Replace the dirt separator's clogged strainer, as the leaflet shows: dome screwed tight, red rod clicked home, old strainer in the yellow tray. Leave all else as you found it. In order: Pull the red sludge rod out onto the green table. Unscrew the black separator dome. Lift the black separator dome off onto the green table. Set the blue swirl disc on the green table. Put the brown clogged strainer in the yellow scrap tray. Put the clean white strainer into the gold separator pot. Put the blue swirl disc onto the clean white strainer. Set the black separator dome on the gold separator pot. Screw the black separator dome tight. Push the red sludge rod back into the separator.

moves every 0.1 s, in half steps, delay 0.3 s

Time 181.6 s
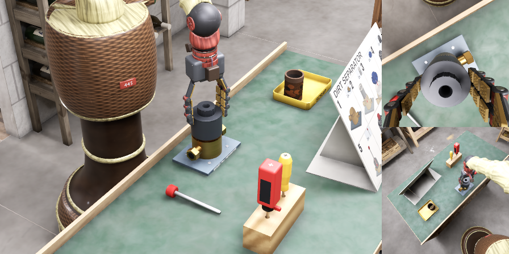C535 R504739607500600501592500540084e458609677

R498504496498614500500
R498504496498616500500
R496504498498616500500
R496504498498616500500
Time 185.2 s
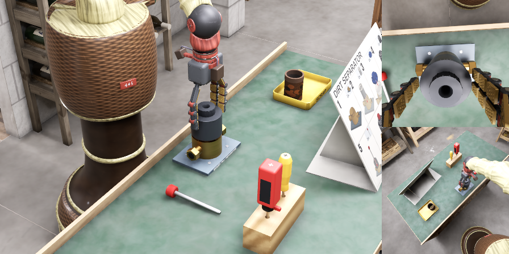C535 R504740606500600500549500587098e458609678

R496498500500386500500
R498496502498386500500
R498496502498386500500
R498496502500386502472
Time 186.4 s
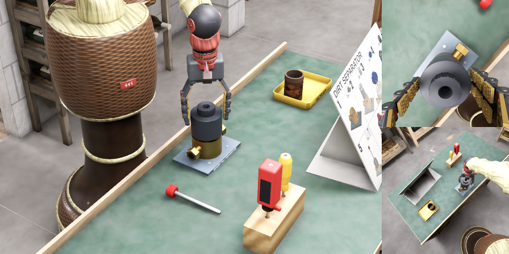C535 R504740606500600500401500490088e457609678

R498498500500546498500
R498498500500592498500
R498498500500614498500
R498498500500614498500
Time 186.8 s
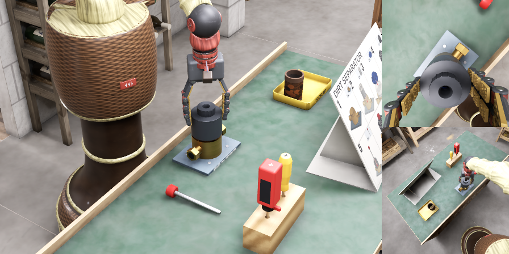C535 R504740606500600500400500490084e457609678

R498498500498614498500
R498498500498614498500
R498498500498614498500
R498498500498614498500
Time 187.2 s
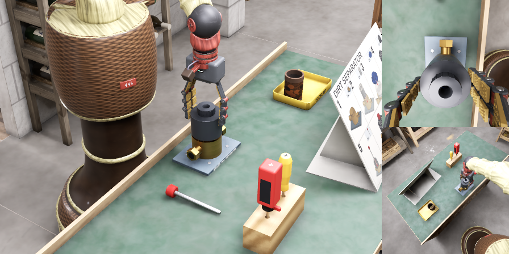C535 R504740606499600500420499560084e458609678

R498498500498614498500
R498498500496614498500
R498498500496614498500
R498498500496614498500
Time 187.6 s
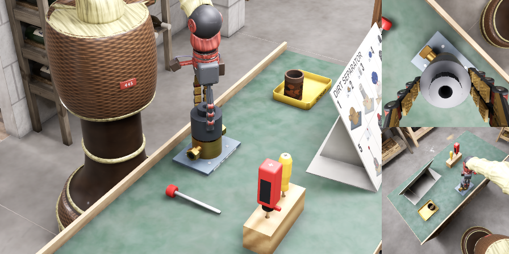C535 R504740606499600501491499600084e458610678

R498498500496614498500
R498498500496614500500
R498498498496614500500
R498498498496614500500
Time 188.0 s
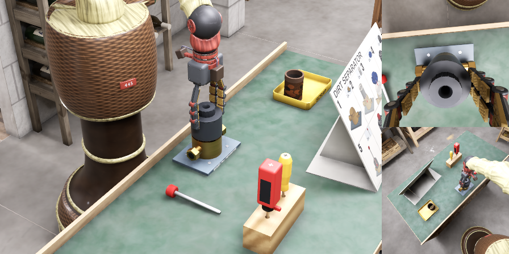C535 R504741606500600502568499573084e458610678

R498498498496614500500
R498498498498612500500
R498498498498612500500
R498498498498614500500
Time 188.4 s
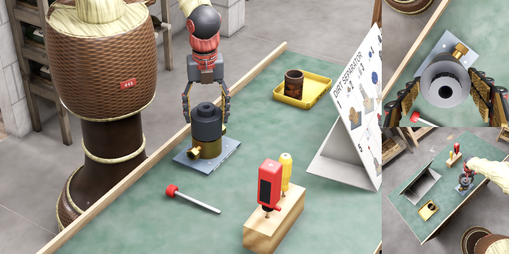C535 R504741606500600501600500498084e457610678

R498498500498614500500
R498498500500614500500
R498498500500614500500
R496498500500614500500
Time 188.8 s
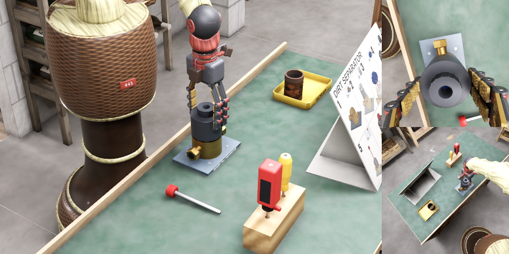C535 R504741606500600501566500425084e457610678

R496498500500614500500
R496498500500606500514
R496498500498568500500
hold
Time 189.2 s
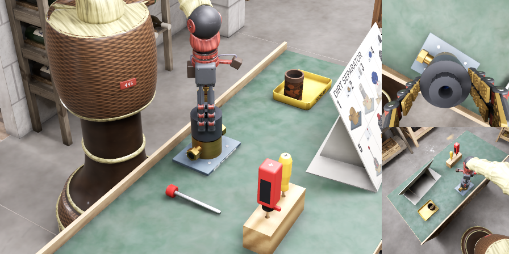C535 R504741606500600501488501401084e457610678

hold
hold
hold
hold
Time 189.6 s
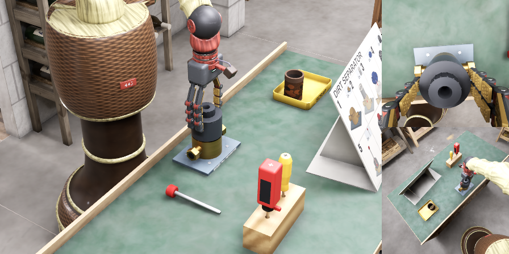C535 R504741606500600500441500419091e457610678

hold
R498498500500492498500
R498498500500454500500
R498496502500412500500
R498496502500390500500
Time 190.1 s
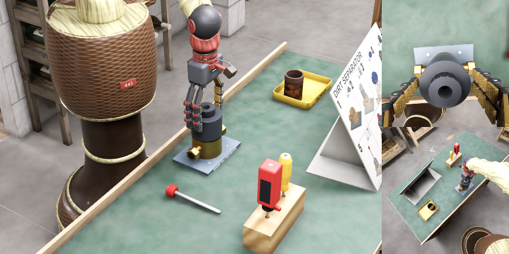C535 R504741606500600500441500419098e457610678

R496496502500386502500
R496498500500386502500
R498496500502386502500
R496496502502386500500
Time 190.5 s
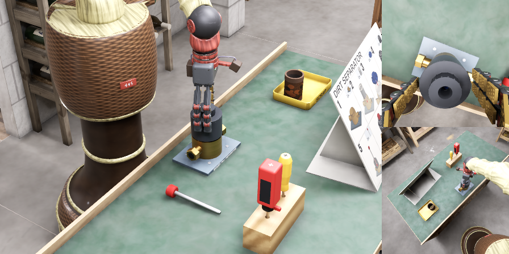C535 R504741606500600500491500400098e457610678

R498496502500386500500
R496496502500386500500
R498496502500386502500
R496498500500388502500
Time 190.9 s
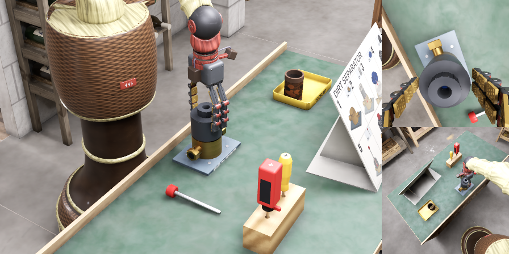C535 R504741606500600500568500427098e458610678

R498498500500388500500
R496498500500386500500
R496496500500386500500
R496496502500386502500
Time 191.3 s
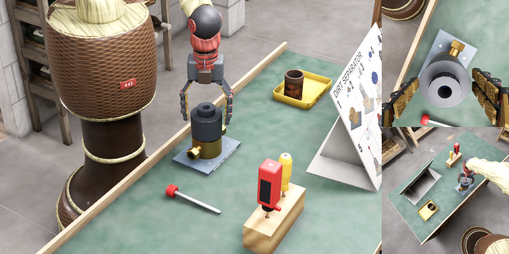C535 R504741606499600500600501501098e458610678

R498496502500386502500
R498498502500386500500
R498498500500386500500
R498496500500386500500
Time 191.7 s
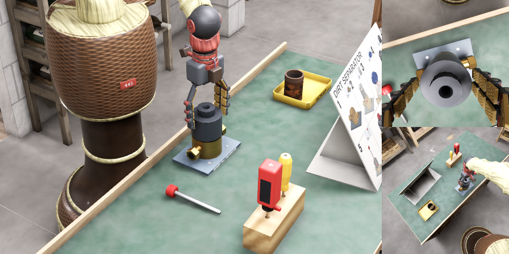C535 R504741606500600500566500575098e457610678

R498496500500386500500
R498496500500386500500
R496498502500386500500
R498496502500388502500
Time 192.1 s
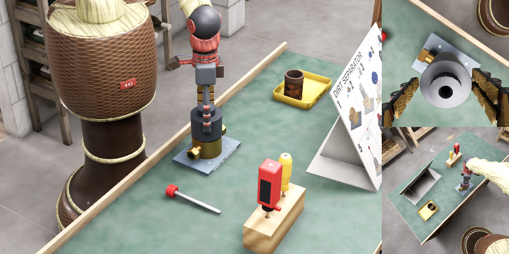C535 R504741606500600500488500599098e457610678

R498496502500388502472
R498496500500386500500
R496498500500394500500
R496496500500432500500
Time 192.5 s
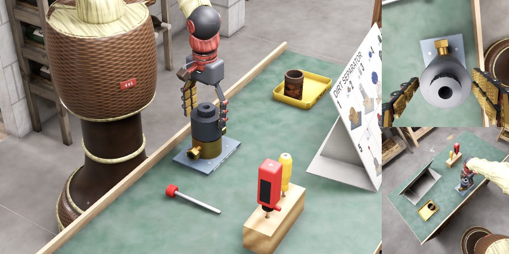C535 R504741606500600500419500558098e457610678

R498496502
hold
hold
hold
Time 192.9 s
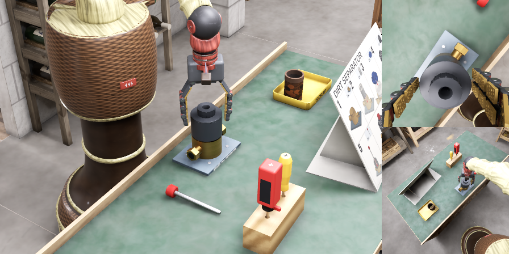C535 R504741606500600500400500491096e457610678

hold
R498498502500546498500
R498498502500592498500
R498498502500612498500
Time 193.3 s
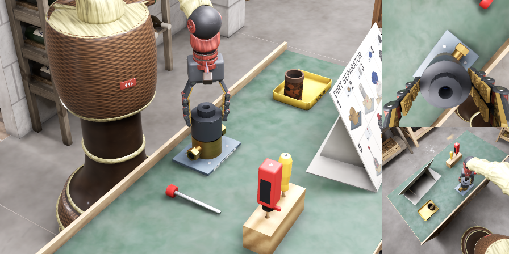C535 R504741606500600500400500490085e457610678

R498498502498614498500
R498498500498614498500
R498498500498614496500
R498498500498614496500
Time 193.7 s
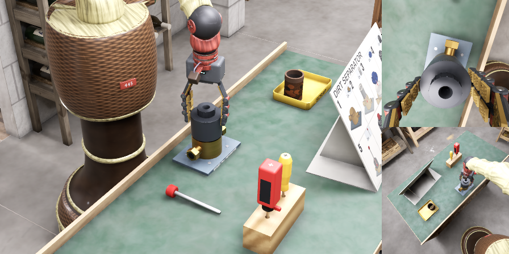C535 R504741606499600500409499542084e458610678

R500498500498614498500
R500498500496614498500
R500498500496614498500
R500498500496614498500
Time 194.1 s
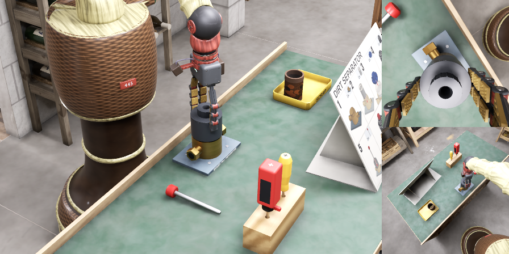C535 R504741606499600501470499596084e458611678

R500498498496614500500
R500498498496614500500
R498498498496614500500
R498498498498614500500
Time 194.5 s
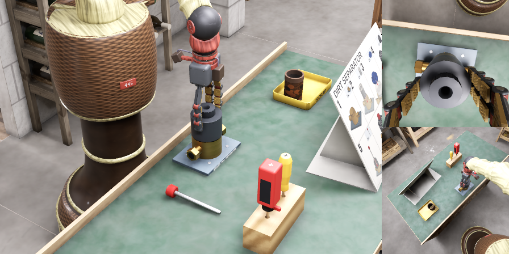C535 R504741606500600501551499586084e457611678

R498498498498614500500
R498498498498614500500
R498498498498614500500
R498498498500614500500
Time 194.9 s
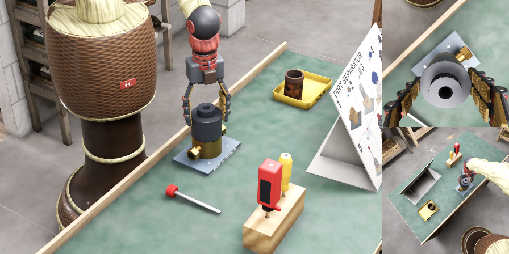C535 R504741607500600501598500519084e457611678

R498498498500614500500
R496498498500614500500
R496498498500614500500
R496498498498614500500
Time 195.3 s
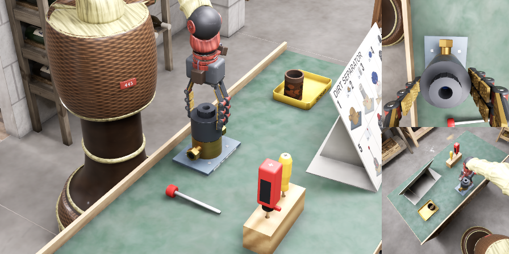C535 R504742607500600501580500440084e457611678

R496498500498614500500
R496498500498614498500
R496498500498606498513
R496498500500568500500
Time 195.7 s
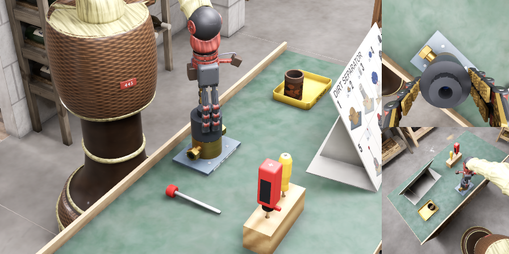C535 R504742606500600501509501400084e458611678

Re508502490
hold
hold
hold
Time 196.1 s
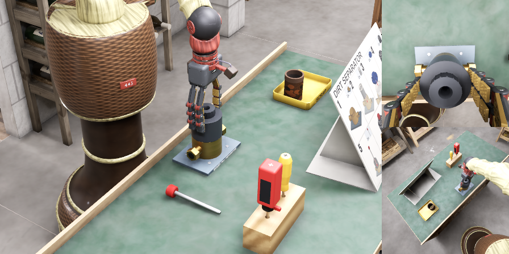C535 R504742606500600500442501418084e457611678

hold
hold
hold
hold
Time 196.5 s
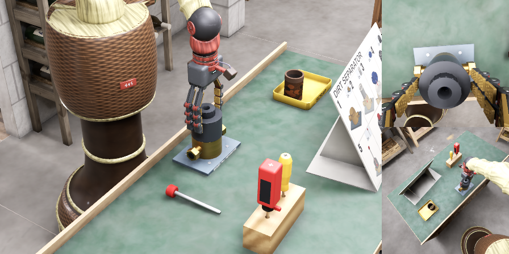C535 R504742606500600501441500419098e458610678

R498496500500492500500
R498496500500454500500
R496496502500412500500
R496496502500390500500
R496496502500386500500
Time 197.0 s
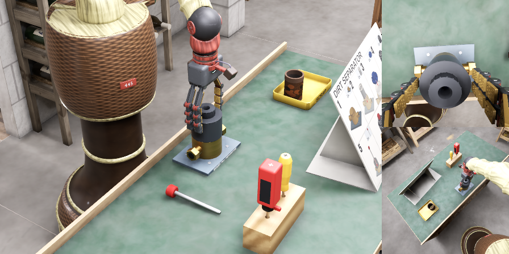C535 R504742606500600501443500418097e458610678

R498498500500386500500
R498498500500386500500
R498496502500386500500
R496496502500386500500
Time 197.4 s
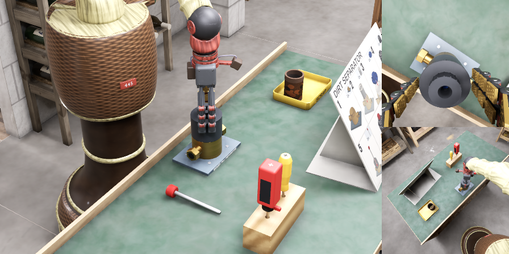C535 R504742606500600500512500401097e458610678

R496496502500386502500
R496498500500386502500
R498498500500386500500
R498496500500388500500
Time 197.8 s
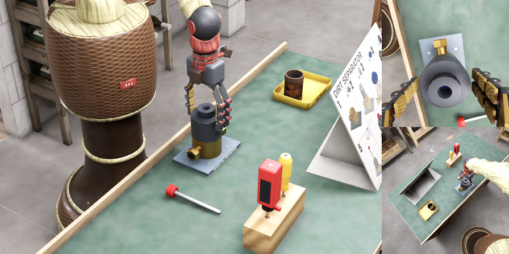C535 R504742606500600500582500442097e457610678

R496496500500388500500
R496496502500386502500
R498498502500386502500
R498496500500386500500
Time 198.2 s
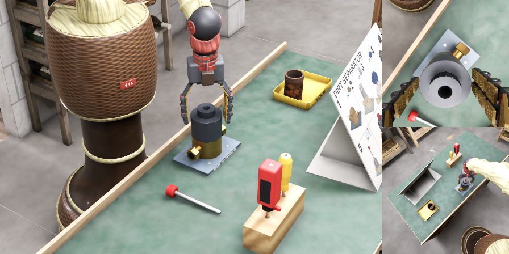C535 R504742606500600500598500522097e458610678

R498496500500386500500
R496496500500386500500
R498498502500386500500
R498498500500386500500
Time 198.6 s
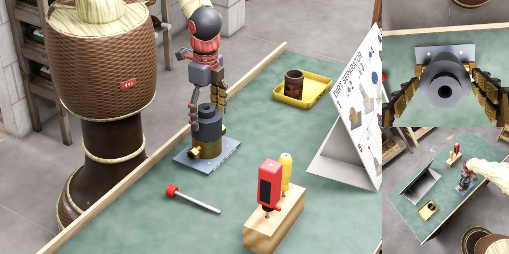C535 R504742606500600500549500587097e458610678

R498496500500386500500
R498496502500386500500
R498496502498388500500
R498496502498388500481
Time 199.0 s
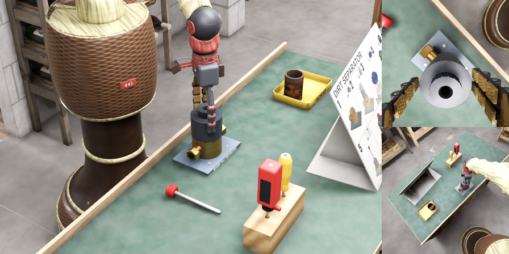C535 R504742606500600500468500595097e457610678

R496496500500386502500
R496496500500394502500
R498498500500432500500
R498496502
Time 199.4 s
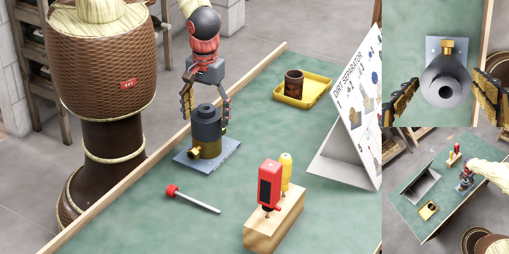C535 R504742606501600500408501540097e457610678

hold
hold
R498496502500500500500
hold
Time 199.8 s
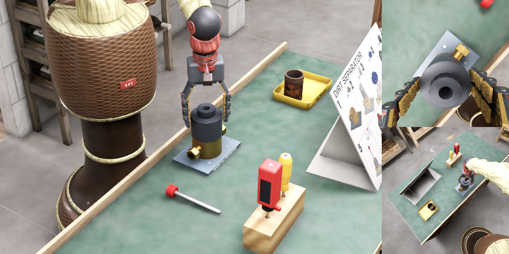C535 R504742606500600500401500490085e457610678

R498496502500500500490
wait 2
R498496502500540500500
R498496502500580498500
R498496502500598498500
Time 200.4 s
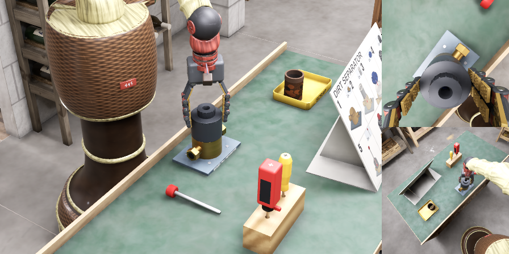C535 R504742606500600500401500490085e457610678

R498496502500600498500
R498496502500600498500
R498496502500598498500
R498496500498598498500
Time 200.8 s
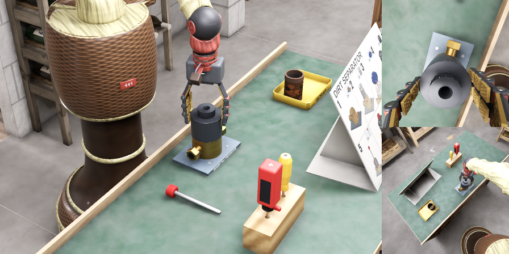C535 R504742606500600500406500535085e458610678

R500496500498598498500
R500496500498598498500
R500496500498598498500
R500498500498600498500
